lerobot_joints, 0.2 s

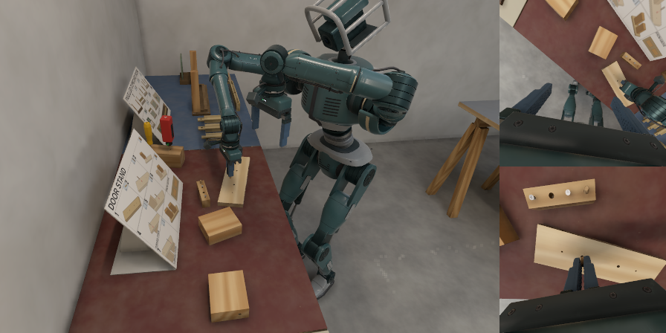R joints 105 28 -127 103 -83 58 -97, 439 -127 80, 1 0 -100, -24 -97 0, 6. L joints 123 26 -102 83 -61 97 -124, 472 111 376, 0 0 -100, 0 -100 0, 110. Torso joints 387. Base. Camera 1023 692 822, -52 -63 -58, -78 62 3
{"right_j1.pos": 104.8, "right_j2.pos": 27.5, "right_j3.pos": -127.0, "right_j4.pos": 102.6, "right_j5.pos": -82.5, "right_j6.pos": 58.3, "right_j7.pos": -97.2, "right_grip.pos": 5, "left_j1.pos": 123.4, "left_j2.pos": 25.9, "left_j3.pos": -101.6, "left_j4.pos": 83.2, "left_j5.pos": -60.8, "left_j6.pos": 97.2, "left_j7.pos": -123.9, "left_grip.pos": 100, "t1.pos": 387.2, "forward.pos": 0.0, "left.pos": 0.0, "turn_left.pos": 0.0}

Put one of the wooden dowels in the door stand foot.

{"right_j1.pos": 101.2, "right_j2.pos": 28.4, "right_j3.pos": -125.6, "right_j4.pos": 103.9, "right_j5.pos": -87.2, "right_j6.pos": 58.5, "right_j7.pos": -94.7, "right_grip.pos": 0, "left_j1.pos": 123.4, "left_j2.pos": 25.9, "left_j3.pos": -101.6, "left_j4.pos": 83.1, "left_j5.pos": -60.8, "left_j6.pos": 97.2, "left_j7.pos": -123.9, "left_grip.pos": 100, "t1.pos": 386.6, "forward.pos": 0.0, "left.pos": 0.1, "turn_left.pos": 0.0}
